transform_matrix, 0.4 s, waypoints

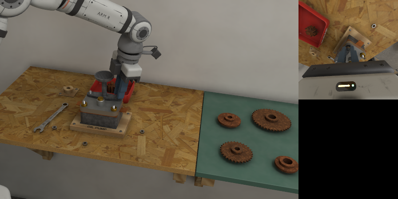R 519 -251 105, -4 19 -98, -66 -74 -12, 13. Camera -359 -632 685, 81 26 -53, 34 -94 6
matrix: 0.746 -0.665 -0.036 0.519 -0.648 -0.738 0.191 -0.251 -0.154 -0.119 -0.981 0.105; gripper: 0.013

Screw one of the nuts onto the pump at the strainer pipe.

matrix: -0.070 -0.997 -0.035 0.519 -0.980 0.062 0.188 -0.252 -0.186 0.047 -0.981 0.104; gripper: 0.010
